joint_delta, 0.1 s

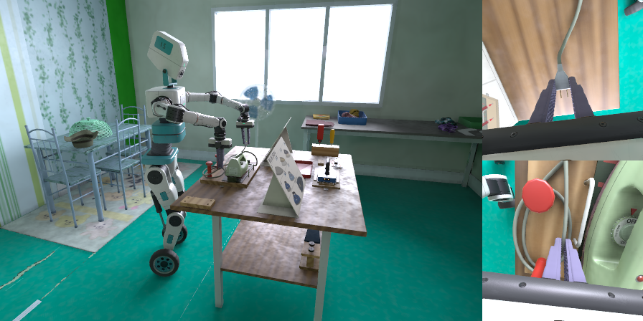R joints 97 67 -113 115 -95 74 -25, 394 -320 75, -1 -1 -100, 96 -29 0, 7. L joints 86 34 -99 75 -93 75 -69, 570 220 71, 7 0 -100, -93 35 -7, 26. Torso joints 387. Base. Camera 479 -2008 679, 2 95 -32, 100 -2 0

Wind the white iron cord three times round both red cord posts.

R498489505499502495510493 L501500500489502504484490 B500500500
